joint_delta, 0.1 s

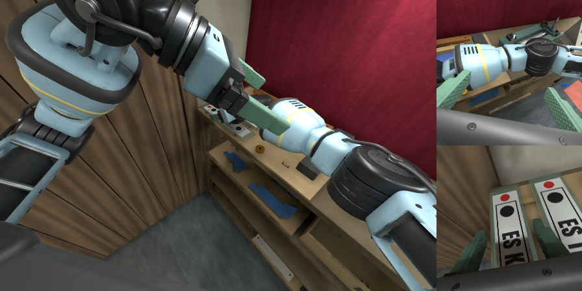R joints 109 -4 -85 39 -90 30 -15, 746 120 33, 51 63 -58, 77 -64 -1, 68. L joints 107 26 -41 121 -95 80 14, 440 -9 295, 22 -79 -58, -96 -26 0, 110. Torso joints 347. Base. Camera 212 16 427, 67 14 -73, 20 -98 0

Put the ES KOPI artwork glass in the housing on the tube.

R500500499501499500502481 B500500500
